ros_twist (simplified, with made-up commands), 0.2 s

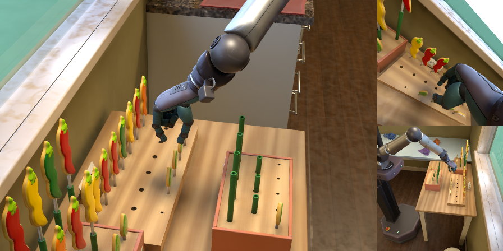R 598 304 198, 0 0 -100, 99 15 0, 11, tips 15 28 124, 15 65 125, 7 43 74, -10 40 66, -21 39 60. Base. Camera 250 1181 863, 28 -78 -56, -94 -34 2

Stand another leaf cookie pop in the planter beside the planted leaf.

twist: {linear: {x: 0.007, y: -0.002, z: -0.138}, angular: {x: 0.00, y: 0.00, z: 0.00}}
gripper: {position: 0.011}
thumb: {thumb_x: 0.000, thumb_y: 0.000, thumb_z: 0.000}
index: {index_x: 0.000, index_y: 0.000, index_z: 0.000}
middle: {middle_x: 0.000, middle_y: 0.000, middle_z: 0.000}
ring: {ring_x: 0.000, ring_y: 0.000, ring_z: 0.000}
little: {little_x: 0.000, little_y: 0.000, little_z: 0.000}
cmd_vel: {linear: {x: 0.000, y: 0.000}, angular: {z: 0.00}}
